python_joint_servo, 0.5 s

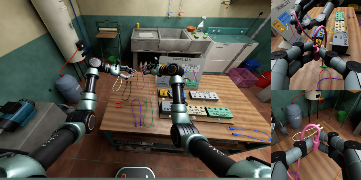R joints 34 -4 87 38 -70 43, 716 -67 321, 65 63 -42, 73 -68 12, 5, tips 0 -13 145, 12 9 146, -12 11 147. L joints 44 0 68 65 -90 15, 661 25 321, 16 -90 -40, -98 -11 -13, 5, tips 0 12 145, 12 -10 146, -12 -11 147. Torso joints 836. Base. Head 0 48. Camera 135 -1 746, 67 0 -74, 0 -100 0
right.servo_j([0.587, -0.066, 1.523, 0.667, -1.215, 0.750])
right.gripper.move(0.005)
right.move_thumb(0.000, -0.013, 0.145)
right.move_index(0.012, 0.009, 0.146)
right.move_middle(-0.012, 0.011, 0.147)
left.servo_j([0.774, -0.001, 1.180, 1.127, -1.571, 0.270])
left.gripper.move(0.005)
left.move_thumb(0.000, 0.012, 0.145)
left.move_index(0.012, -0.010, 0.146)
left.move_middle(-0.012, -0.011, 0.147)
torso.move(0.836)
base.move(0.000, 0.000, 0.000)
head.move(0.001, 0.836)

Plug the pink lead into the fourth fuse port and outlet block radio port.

right.servo_j([0.587, -0.067, 1.523, 0.666, -1.215, 0.750])
right.gripper.move(0.000)
right.move_thumb(0.000, 0.005, 0.136)
right.move_index(0.012, -0.005, 0.140)
right.move_middle(-0.012, -0.004, 0.140)
left.servo_j([0.774, -0.001, 1.179, 1.128, -1.571, 0.270])
left.gripper.move(0.000)
left.move_thumb(0.000, -0.005, 0.137)
left.move_index(0.012, 0.004, 0.140)
left.move_middle(-0.012, 0.004, 0.140)
base.move(-0.024, -0.155, 0.038)
